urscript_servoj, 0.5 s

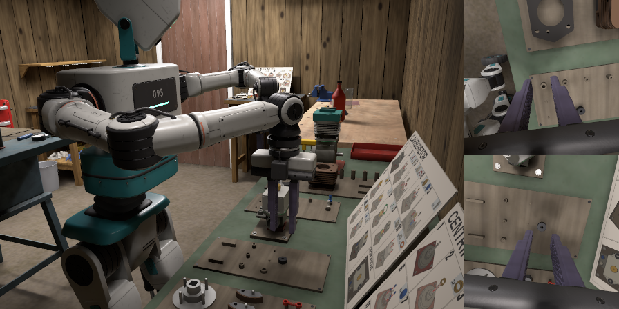R joints 86 26 -82 79 -94 95 -39, 534 -131 96, -1 1 -100, 100 2 -1, 30. L joints 98 64 -98 124 -87 88 -29, 373 264 96, 0 0 -100, 100 3 0, 30. Torso joints 389. Base. Camera 732 -863 480, -38 88 -28, 92 39 -3
servoj([1.5008, 0.4469, -1.4367, 1.3706, -1.6461, 1.6590, -0.6753]) # right
rq_move(196) # right
servoj([1.7120, 1.1213, -1.7065, 2.1579, -1.5237, 1.5286, -0.5119]) # left
rq_move(195) # left
set_torso([0.389])
set_base([0.000, 0.000, 0.0000])

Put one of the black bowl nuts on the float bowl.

servoj([1.4298, 0.4496, -1.4729, 1.3744, -1.7034, 1.5785, -0.6807]) # right
set_base([0.000, 0.000, -0.0001])
